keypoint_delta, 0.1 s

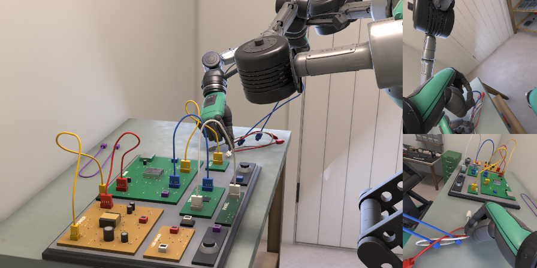R 74 497 1374, 38 91 -18, -42 0 -91, 0, tips 13 38 124, 17 47 124, 6 45 63, -11 43 56, -22 42 51. L 230 339 1383, -6 100 2, -30 0 -95, 0, tips 17 -40 107, 19 -52 108, 7 -44 65, -10 -42 59, -22 -40 53. Base. Camera 514, 0 32 95, 100 0 0

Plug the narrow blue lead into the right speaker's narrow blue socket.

R501502500t504515495i503487494m500499501r500500500l500500500 L503503506525501493525501493t501496497i501503498m500500500r500500500l500500500 B500500500
